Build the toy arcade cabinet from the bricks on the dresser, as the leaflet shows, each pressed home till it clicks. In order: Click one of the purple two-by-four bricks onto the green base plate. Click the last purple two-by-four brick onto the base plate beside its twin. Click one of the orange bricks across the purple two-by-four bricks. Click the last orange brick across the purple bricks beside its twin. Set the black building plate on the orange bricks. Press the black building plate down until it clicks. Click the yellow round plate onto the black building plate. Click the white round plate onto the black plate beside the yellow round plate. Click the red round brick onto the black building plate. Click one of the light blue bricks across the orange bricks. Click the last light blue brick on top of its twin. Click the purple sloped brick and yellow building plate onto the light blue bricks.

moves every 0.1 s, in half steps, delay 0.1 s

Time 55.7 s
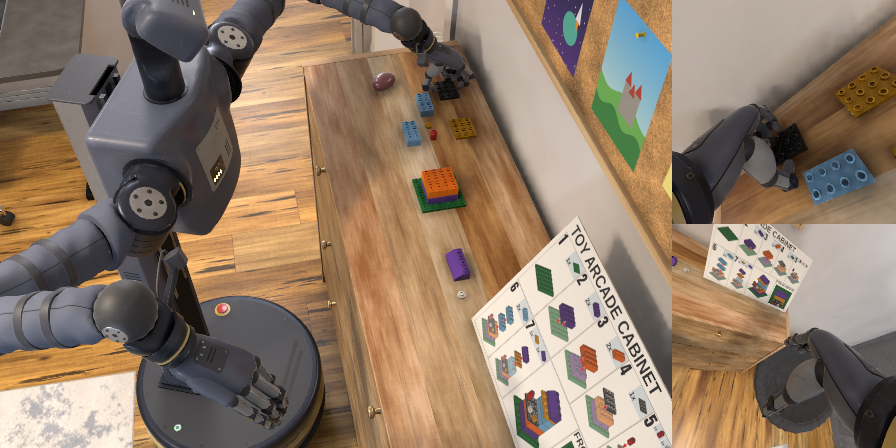C549 R458726372500600500598500478096t515488623i521606624m504606625r487607622l472604602e362708391 L556795607500600500401500486033t515486609i516420610m506457574r490460566l479461559e462735643

L500504500
hold
L500504500
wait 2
Lt501492498i501508498
L500506500t500497499i500503499
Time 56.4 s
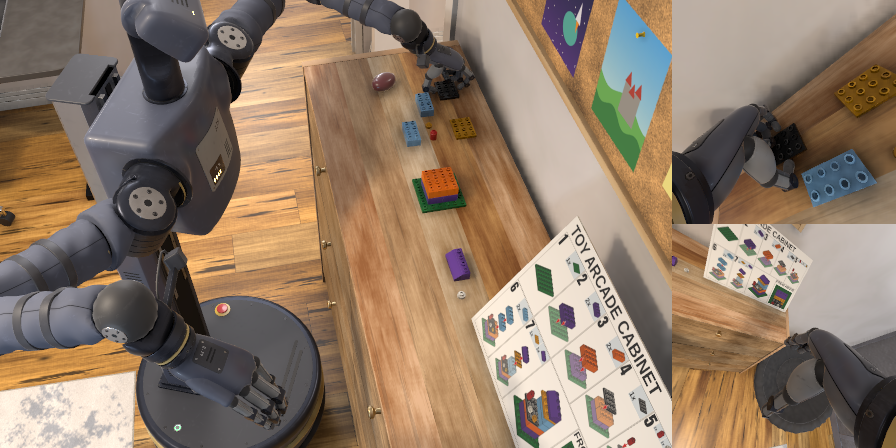C549 R458726372500600500598500478096t515488623i521606624m504606625r487607622l472604602e362708391 L556795607500600500401500486033t515486609i516420610m506457574r490460566l479461559e462735643

Lt501493499i501507498m500500498r500500497l500499498
Lt501490498i502509497m500500497l500500497
Lt501488498i502511497m500500497r500500497l501500497
L500504500t501487496i502513495m500500497r500500497l501499498
